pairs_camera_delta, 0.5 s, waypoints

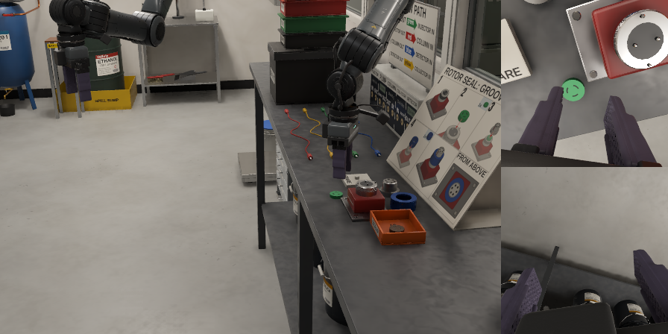R -449 -194 1578, 3 93 36, -56 -29 78, 94. L 215 6 1419, 3 93 36, -38 34 -86, 42. Base. Camera 602, -2 -93 -36

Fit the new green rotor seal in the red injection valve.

R: position x=+0 y=+0 z=+0 | L: position x=-10 y=+29 z=+31 rotation rx=+0.3 ry=+11.9 rz=+4.7 | base forward=+0 left=+0 turn_left=+0.0
